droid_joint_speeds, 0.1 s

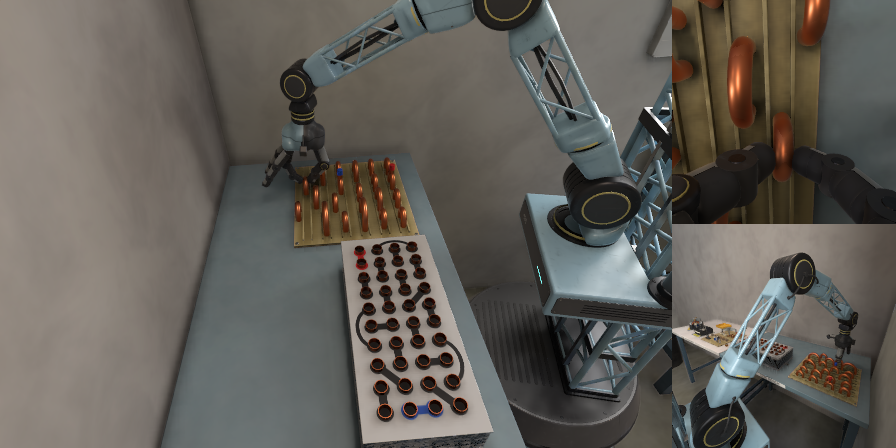R joints 5 31 -1 90 2 56 -18, 786 -66 53, 6 2 -100, 98 19 6, 10, tips 0 -18 175, 30 107 171, 0 15 178, -30 107 171. Torso joints 287. Base. Camera 501 828 694, 17 -73 -66, -98 -18 -5

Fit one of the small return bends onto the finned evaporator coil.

[-0.05, -0.19, 0.00, -0.09, -0.02, 0.28, 0.07, 1.00, 0.000, 0.000, 0.000, 0.000, -0.040, 0.017, 0.000, 0.000, 0.000, 0.000, -0.040, 0.017, 0.001, 0.000, 0.000, 0.00]
